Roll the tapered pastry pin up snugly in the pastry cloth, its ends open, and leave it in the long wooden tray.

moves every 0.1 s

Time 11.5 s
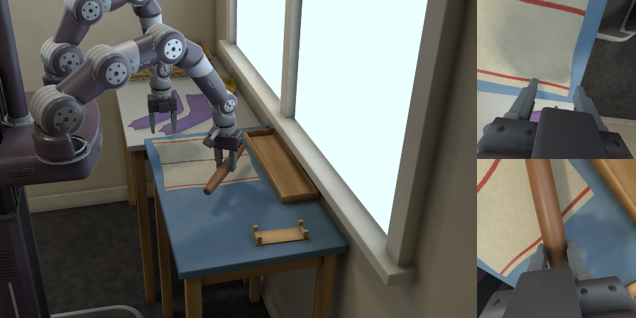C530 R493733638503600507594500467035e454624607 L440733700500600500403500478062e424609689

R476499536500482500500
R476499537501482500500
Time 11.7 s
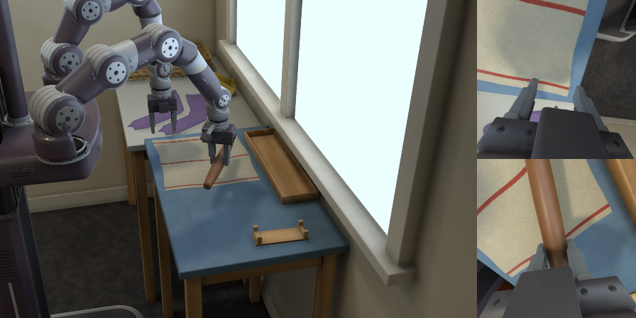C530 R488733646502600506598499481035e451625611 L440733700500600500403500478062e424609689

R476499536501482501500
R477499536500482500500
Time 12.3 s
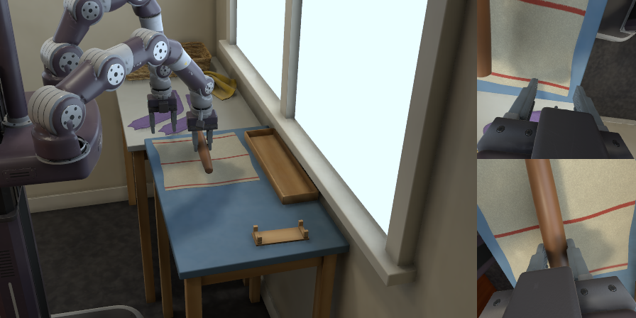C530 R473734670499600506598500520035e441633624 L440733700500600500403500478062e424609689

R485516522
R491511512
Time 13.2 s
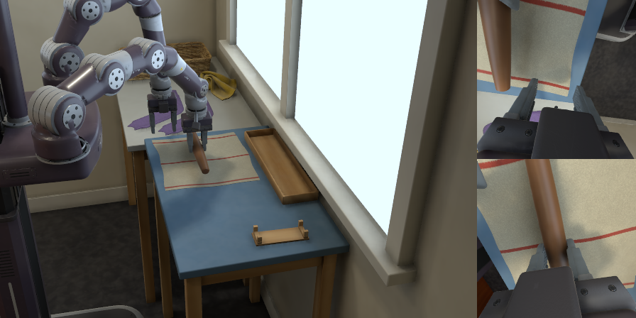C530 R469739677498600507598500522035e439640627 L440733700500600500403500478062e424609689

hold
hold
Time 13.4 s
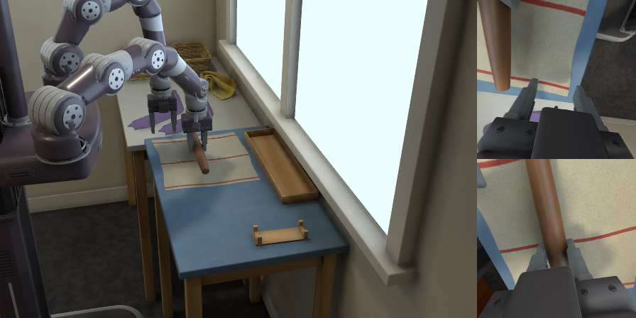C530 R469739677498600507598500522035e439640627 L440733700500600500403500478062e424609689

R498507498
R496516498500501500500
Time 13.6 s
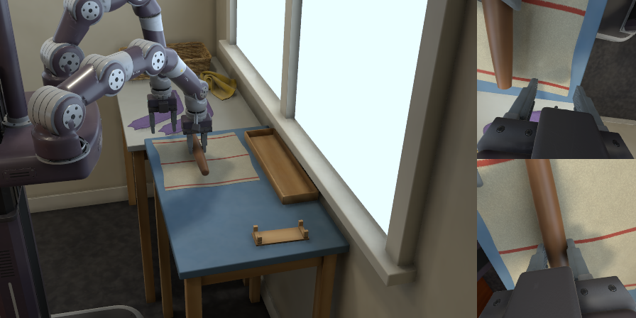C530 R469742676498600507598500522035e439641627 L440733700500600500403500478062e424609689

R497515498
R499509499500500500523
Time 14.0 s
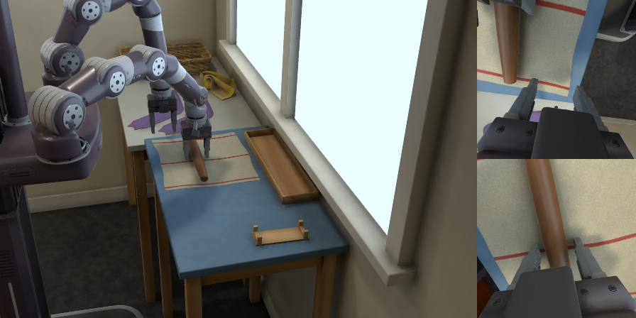C530 R469746676498600507598500521058e439645628 L440733700500600500403500478062e424609689

hold
R499499499
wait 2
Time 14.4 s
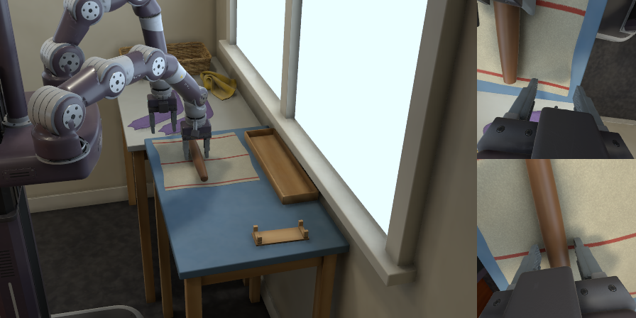C530 R469746676498600507598500521058e439645628 L440733700500600500403500478062e424609689

R499484498 L500500498
R499470494 L501501498500501500500
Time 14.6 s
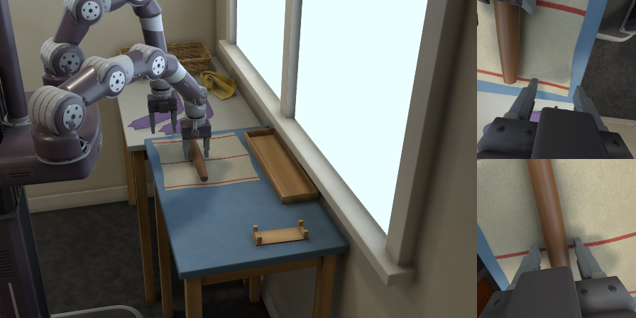C530 R469744676498600507598500521058e439643628 L440733700500600500403500478062e424609689

R493474483 L500502498
R487486470498500500503 L500502498
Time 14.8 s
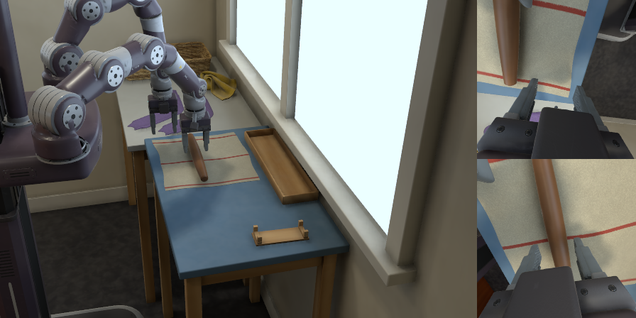C530 R467738673498600507598500521058e439635626 L440734699500600500402500479062e425610689

R483494462497500499500 L500503498
R480498458497500499500 L500503499
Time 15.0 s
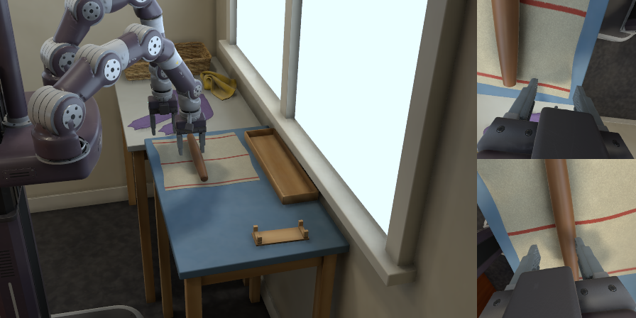C530 R464736665499600505598500521061e438628624 L441735699500600500402500479062e425611689

R479500456497500500500 L499504499
R479501456497499500500 L499505499
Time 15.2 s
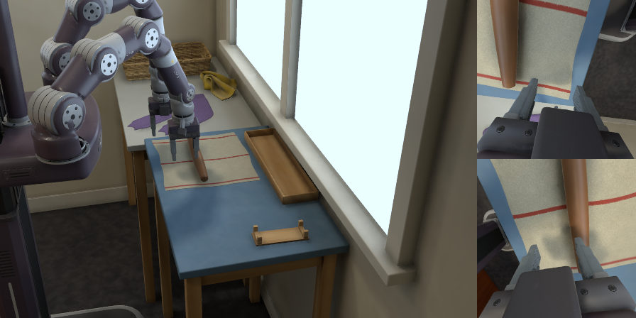C530 R460737656500600503598500521061e437622622 L441736699500600500402500479062e426612689

R481504459497499500500 L499507499
R483508465 L499511499
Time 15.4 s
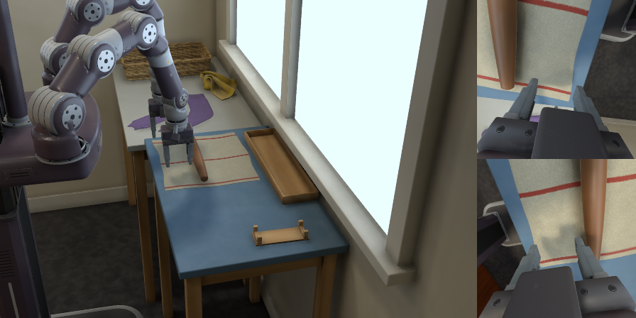C530 R455737647500600502598500522061e436619620 L440738699500600500402500479062e426613690

R490517478 L499518499
R495525490499500500500 L499523499
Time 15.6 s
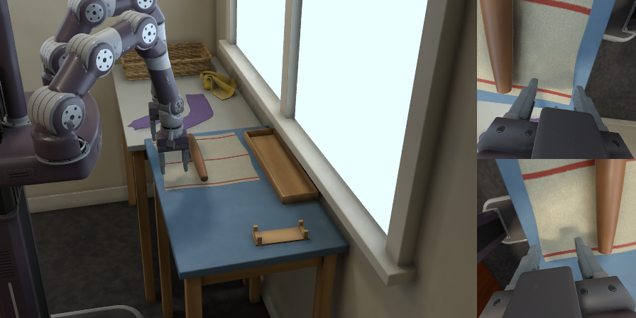C530 R453740643500600501598500522061e436620619 L441740699500600500402500479062e428617691

R498520496 L500518499
R499510499 L500510499
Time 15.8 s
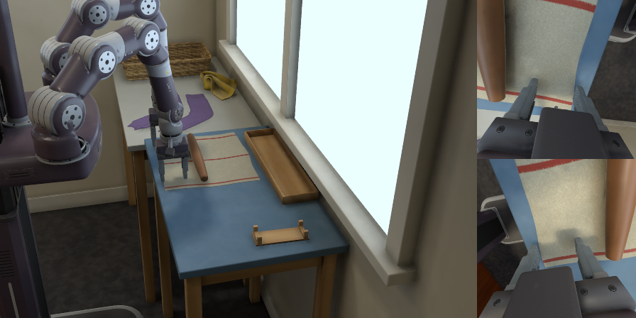C530 R453746641500600500598500522061e437624620 L441747699500600500402500479062e429621692

R499506499 L499506499
R499506498 L498505498
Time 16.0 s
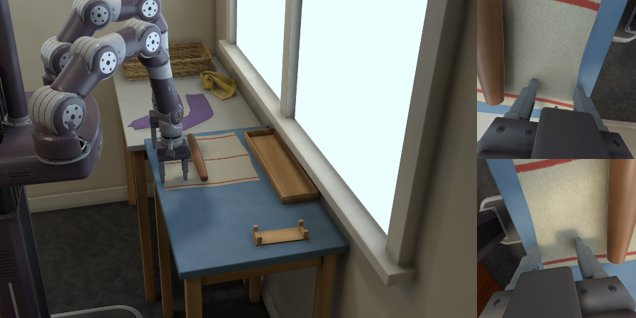C530 R453748641500600500598500522061e437626621 L441748699500600500402500479062e430623692

L499502499
L499502499
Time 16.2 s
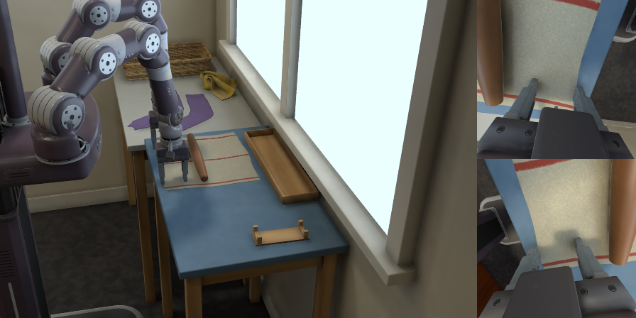C530 R453748641500600500598500522061e438626621 L441748699500600500402500479062e430623692

hold
hold
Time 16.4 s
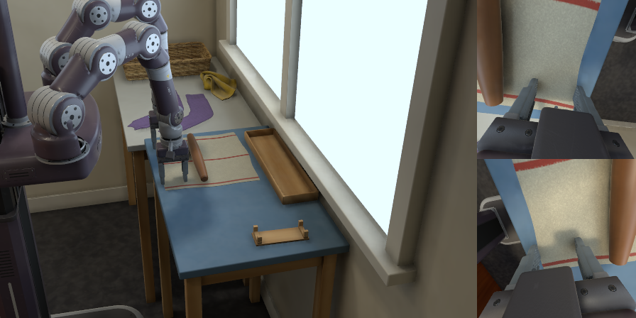C530 R453748641500600500598500522061e438626621 L441748699500600500402500479062e430623692

R498501499500500500491 L497502499500500500490
R496501499500500500480 L495502498500500500490
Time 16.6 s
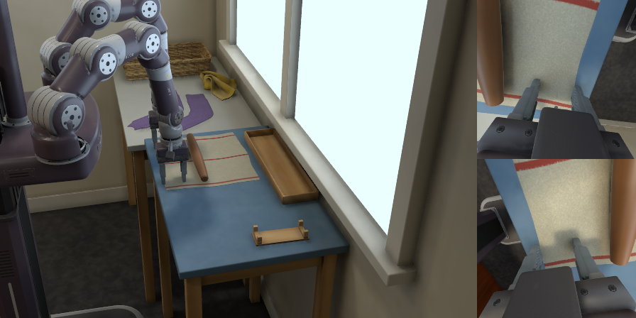C530 R452748641499600500598501522042e438626621 L440748699500600500402500479052e430623692

R494501498 L493502498499500500490
R493501498500500499490 L492502497499500500490
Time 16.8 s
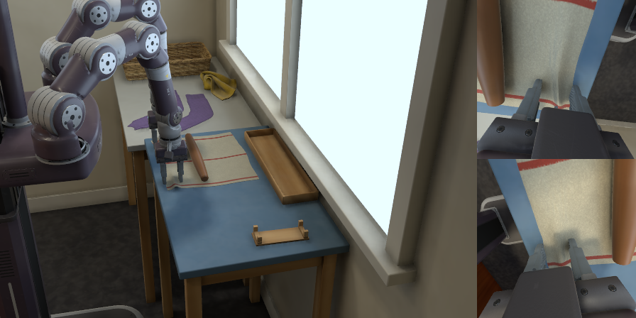C530 R451748641500600500598500522032e437626621 L439748699500600500402500479042e429623692

R492501497 L491501497500500500490
R492501497500500500490 L491502497500500500490
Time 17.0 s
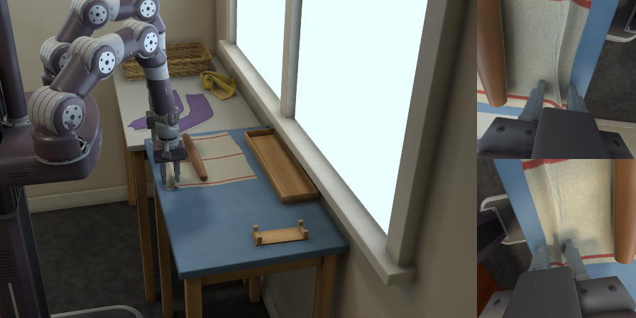C530 R450748641500600500598500522021e436626622 L438748699500600500402500479032e429623692

R492501497 L492502496500500500490
R493501497500500500490 L492502496500500500490
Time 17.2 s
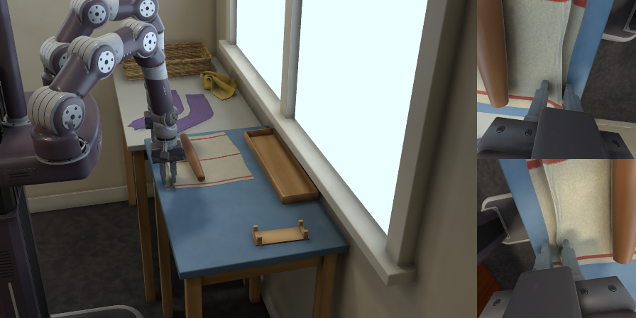C530 R448748641500600500598500522012e436626622 L436748698500600500402501479022e428622692

R492501497 L492502497499500501490
R492501497500500500494e498501502 L492502497499500501490e493503499
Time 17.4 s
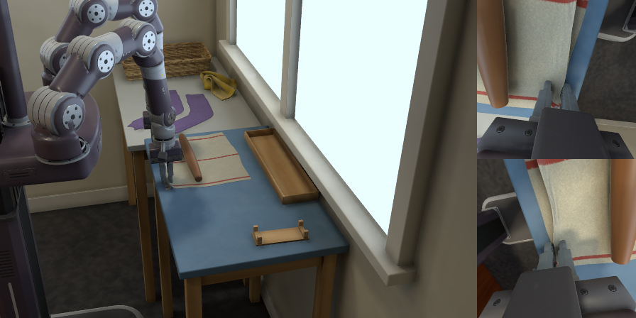C530 R447748640500600500598500522003e435625622 L435748698500600500402500479013e427622692

R492501497500500500494 L491502497500499500490e493502498
R491500496e498501502 L490501497500500500494e493502499
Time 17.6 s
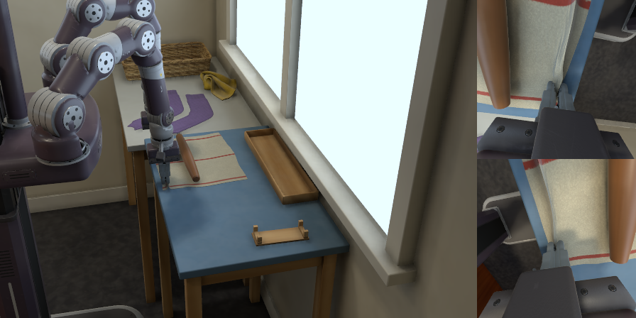C530 R446748640500600500598500522003e434625623 L434748698500600500402500478005e425622692

R489498496e499500502 L488499496e492499498
R488496496 L487496496500500500500e490497498
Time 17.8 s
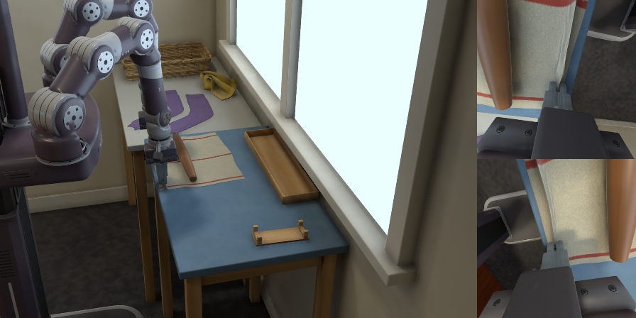C530 R443748639500600500598500522003e433624623 L431748697500600500402500479004e424622691

R491496497 L491496497
L496498498500500500495
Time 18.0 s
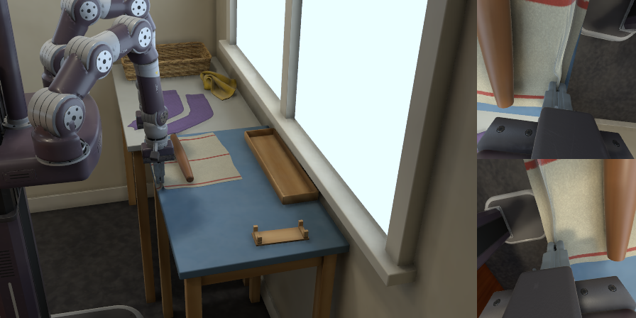C530 R442747639500600500598500522003e432623623 L430747697500600500402500479003e422621691

R499499498
hold
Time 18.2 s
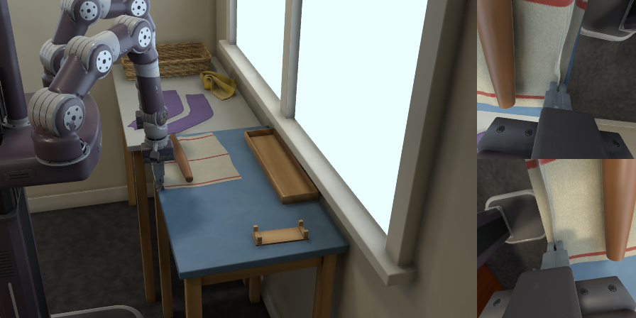C530 R442747639500600500598500522003e432623623 L430747697500600500402500479003e422621691

R499499499 L499499499
R495495498 L499495499
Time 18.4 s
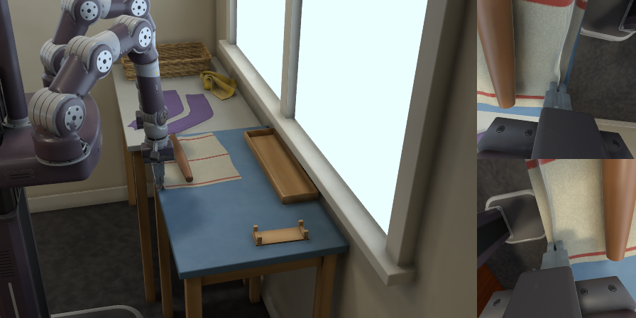C530 R442747639500600500598500522003e432623623 L430747697500600500402500479003e422621691

R492491497 L501491499e501492500
R501485499 L505485500
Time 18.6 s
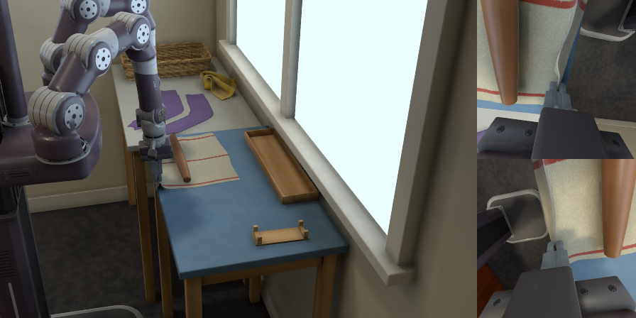C530 R440745639500600500598500522003e431621623 L430745697500600500402500479003e422620691

R513481502 L510481502
R521481504 L517480503
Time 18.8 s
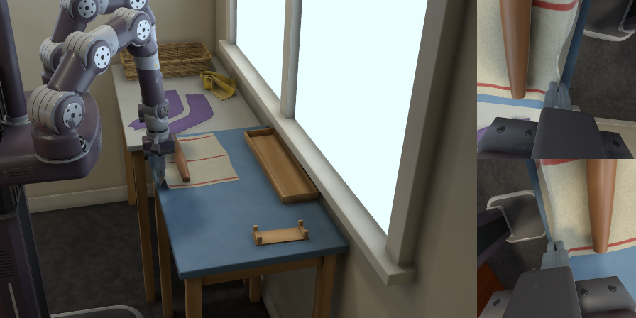C530 R444740639500600500598500522003e432618622 L433740698500600500402500479003e422616690

R525483505 L522483504
R527488505 L525488505
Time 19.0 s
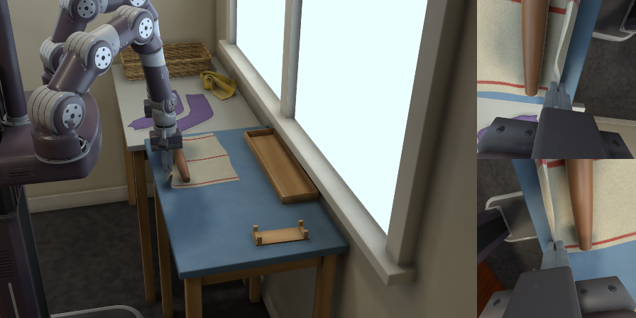C530 R448738640500600500598500522003e434616619 L437738698500600500402500479003e422613688

R526494505 L525494505
R524498505 L524498505
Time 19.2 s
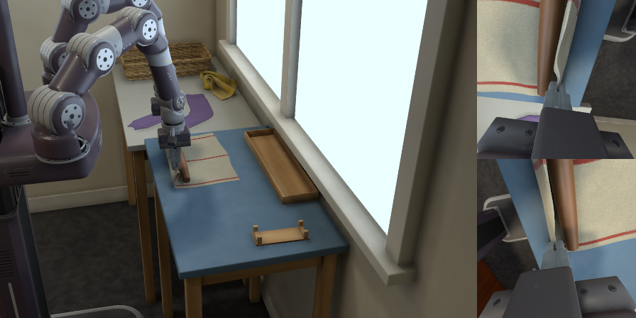C530 R456736642500600500598500522003e437616618 L444736700500600500402500479003e424613687

R521501504 L521501504
R518503503 L518503503
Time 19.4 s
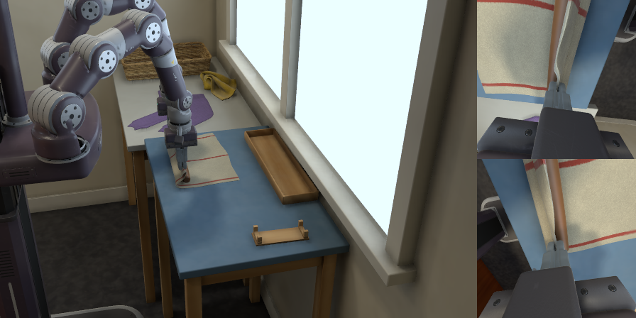C530 R460737643500600500598500522003e439618618 L449737701500600500402500479003e426615687

R515504502500500500516 L516503503500500499516
R513502502 L513502502
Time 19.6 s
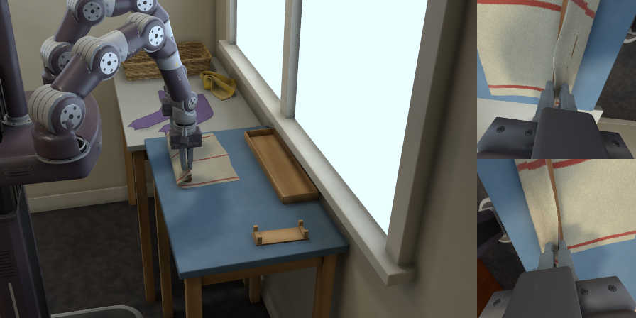C530 R464738644499600500598501522018e441620617 L452738702500600499402500479019e428617687

R511500502500500499527 L510500501500500500523
R509499501 L509499501
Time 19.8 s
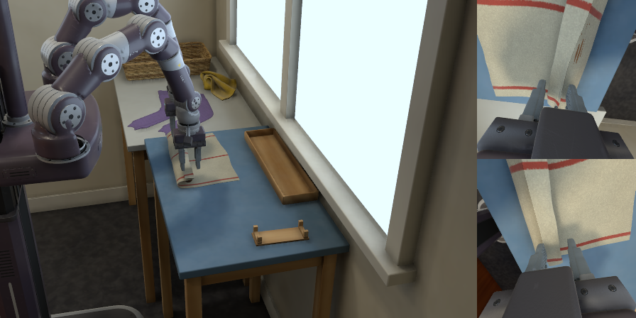C530 R466738644500600500598500522037e442621617 L454738702500600499402500479037e429618687

R509500501 L509500501500500500503
R514503502 L514502502
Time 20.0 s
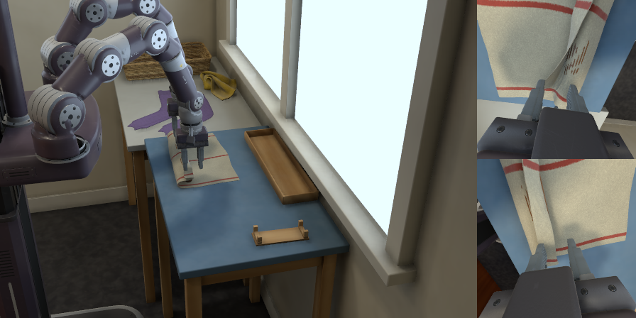C530 R468738645500600500598500522037e443622617 L457738703500600499402500479040e430619687

R519506503 L519506504
R522509504 L522509505
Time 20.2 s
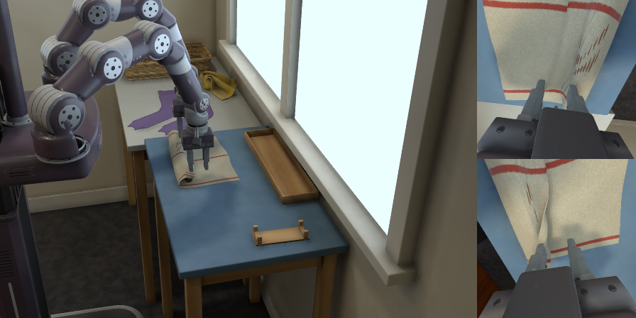C530 R473740646500600500598500522037e445625617 L462740704499600499402499479040e432621688

R523510504500500500503 L523510505
R522508504 L523508504
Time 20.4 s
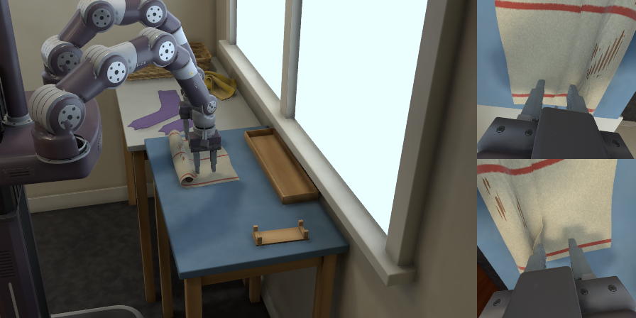C530 R479742647499600499598501522040e448630617 L467743705499600499402499479040e434625688

R521502504 L522502503501500499500
R518488503 L518487503
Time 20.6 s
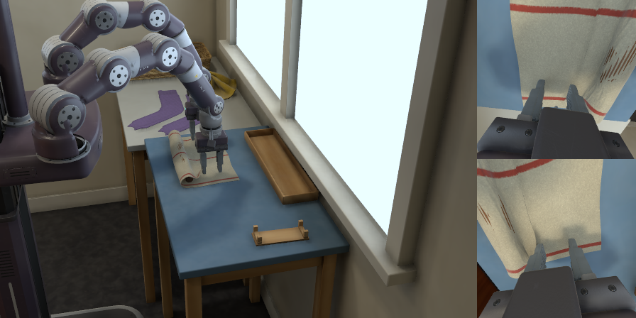C530 R483742648499600499598501522040e450633616 L472743706499600500402499479040e436628688

R513477502 L512477502
R507482501 L506482501
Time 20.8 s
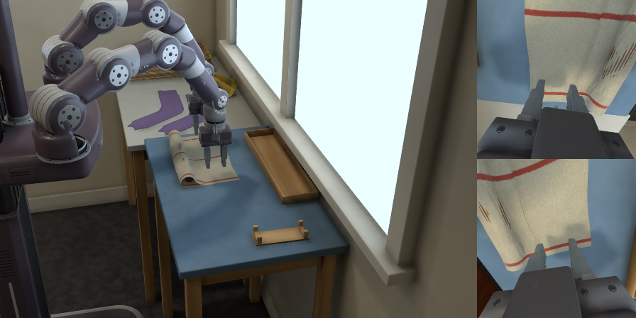C530 R486737649500600500598500522040e450631615 L474737707500600500402500479040e436626687

L501493499
hold
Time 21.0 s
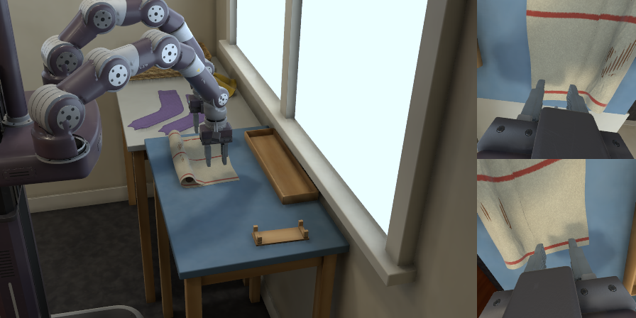C530 R486737649500600500598500522040e450630615 L474737707500600500402500479040e436625687

hold
Le508497505
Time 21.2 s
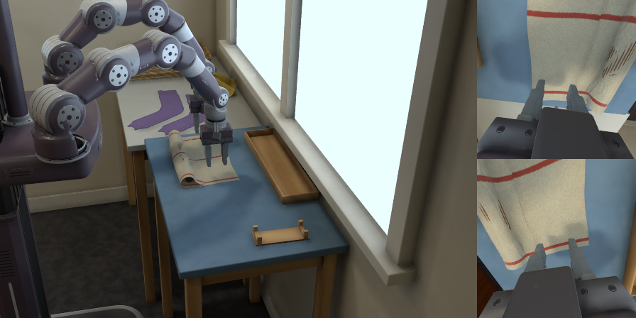C530 R486737649500600500598500522040e450631615 L475737707500600500402500479040e436625687

L499499499
R498499498
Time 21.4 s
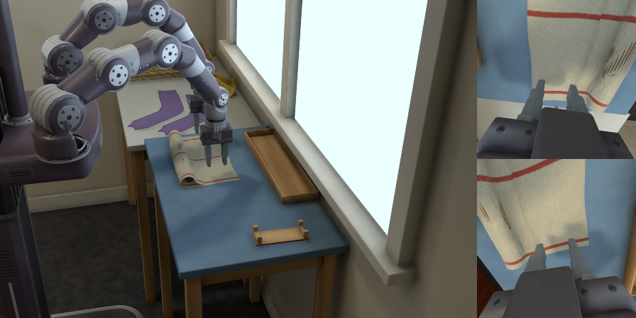C530 R486737649500600500598500522040e450630615 L475737707500600500402500479040e437624687

hold
hold
hold
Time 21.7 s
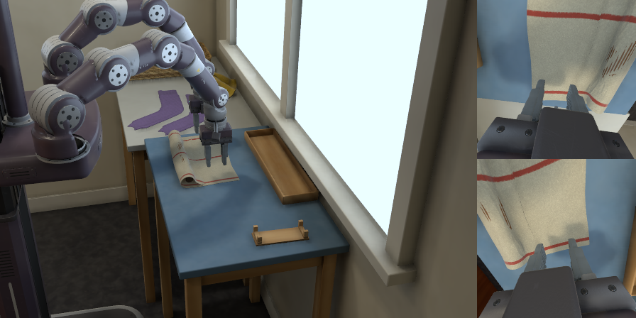C530 R486737649500600500598500522040e450630615 L474737707500600500402500479040e437624687

R501482489 L498495488503500493509
R503466479500500500507 L496492477507500486517
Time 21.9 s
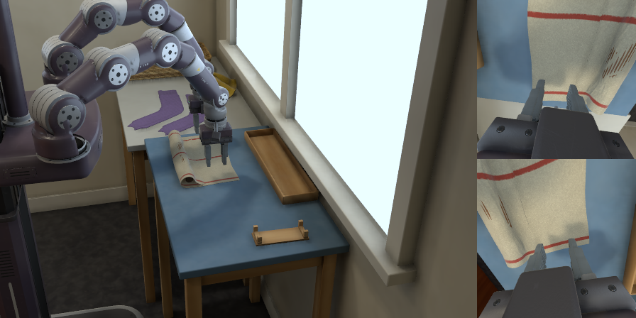C530 R486734647500600500598500522040e450627614 L475737705504600501402504479044e436622686

R503464470 L494489472508500483500
R502470466500500500513 L494489472506500483509
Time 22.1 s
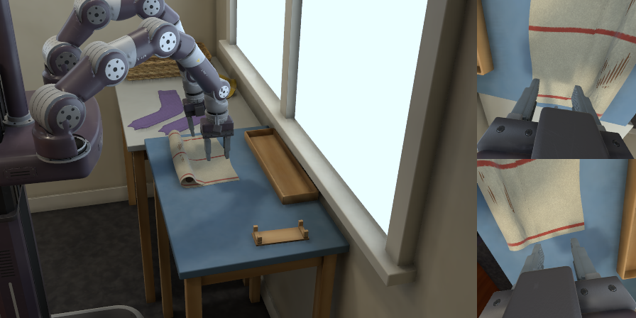C530 R487726641500600500598500522047e450619610 L473734699517598508404518479057e433617681

R501478469 L495491478504500486500
R501484473 L497493484503500488500
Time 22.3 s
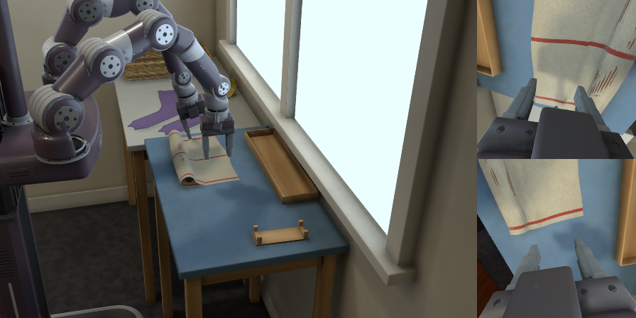C530 R487722636500600501598500522059e450614605 L472733695526596510406527480066e430614677

R502487475500500500511 L498494485502500489506
R501488477 L497495485502500490500
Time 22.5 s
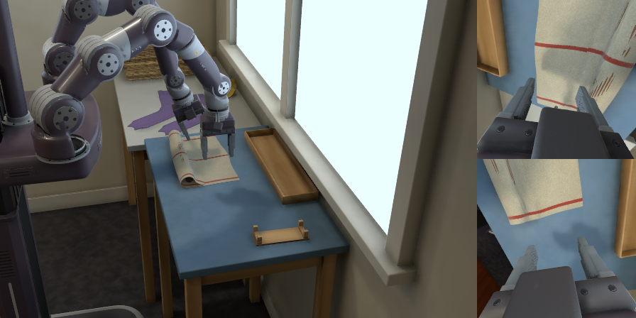C530 R488719629500600501598500522070e450610602 L472731691536592513409538481072e428613675

R500489479 L495496490503500492500
R500489480 L496497493503500492500
